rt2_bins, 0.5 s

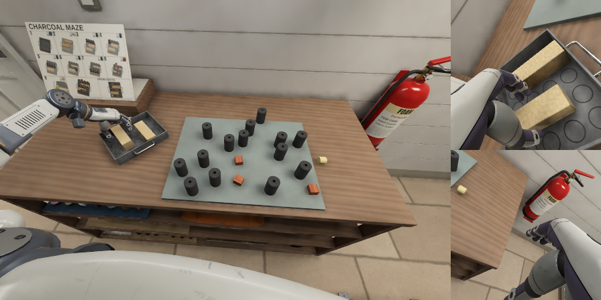R 360 -516 262, 0 0 -100, 100 0 0, 96, tips 15 -12 123, 21 106 124, 4 106 125, -13 107 122, -28 104 102. L 540 556 54, 0 1 -100, -81 58 0, 55, tips 15 -11 125, 24 -81 126, 7 -81 126, -10 -41 58, -22 -40 52. Base. Head 12 52. Camera 124 16 600, 60 13 -79, 21 -98 0

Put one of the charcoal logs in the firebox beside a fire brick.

0 128 128 128 128 128 128 0 128 128 128 128 128 128 128 128 128 128 128 128 128 128 128 104 58 163 128 128 128 80 128 125 128 128 129 128 128 129 128 128 127 131 128 128 131 128 128 128 128 128
